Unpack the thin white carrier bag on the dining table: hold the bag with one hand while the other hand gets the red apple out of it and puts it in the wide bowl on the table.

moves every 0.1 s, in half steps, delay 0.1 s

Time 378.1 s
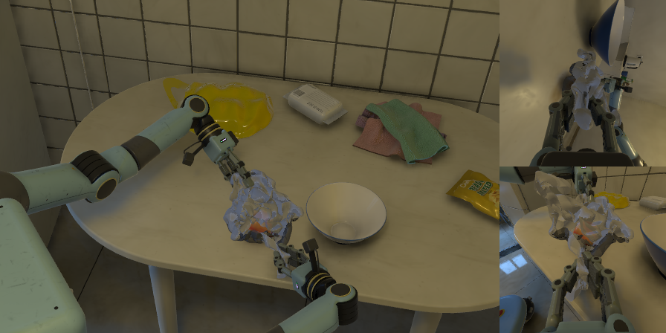C543 R522798501449529581585500553001e491768404 L502785545560550438535413464008e417757519

hold
hold
hold
hold
hold
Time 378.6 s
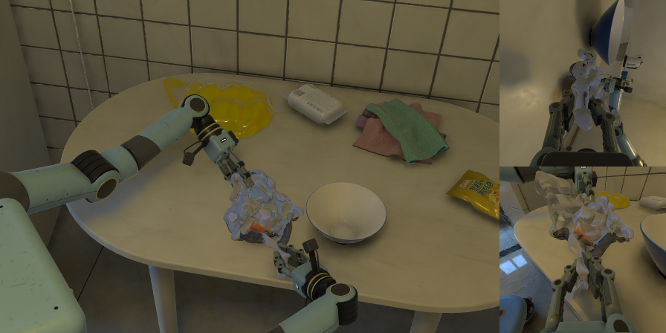C543 R522798501449529581585500553001e491768404 L503785545560550438535413464007e417757520

hold
hold
hold
hold
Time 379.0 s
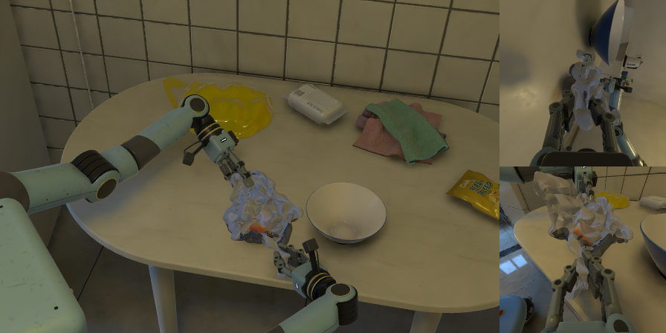C543 R522798501449529581585500553001e491768404 L503785545560550438535413464007e417757520

hold
hold
hold
hold
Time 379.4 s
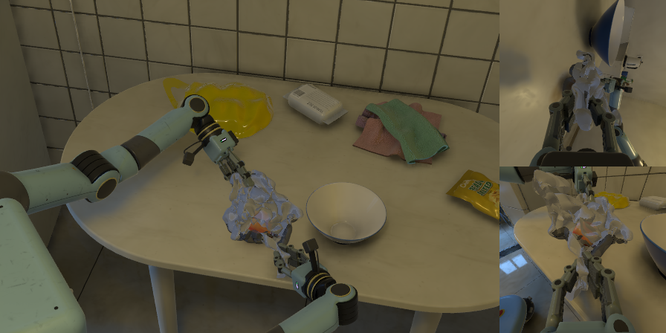C543 R522798501449529581585500553001e491768404 L503785545560550438535413464007e417757519

R503498496 L497486499505502504500
R505500493 L495472498509502509500
R508500489 L495464498512502509500
R508500489 L495464498509502509500
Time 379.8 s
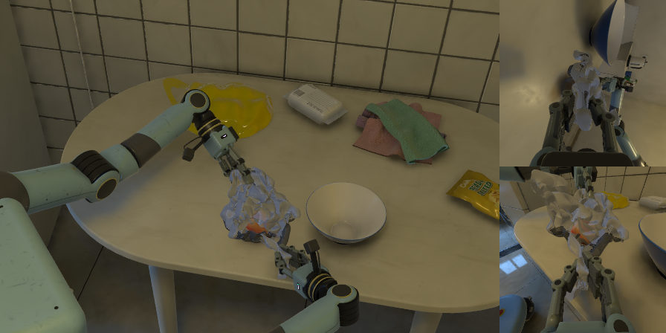C543 R523798500449529581585500553001e491768404 L502782545558555440538416460007e417757519

R509498491 L497464499509502509500
R507498492 L497464499510502510500
R505498493 L496464500510502510500
L496464500510504510500
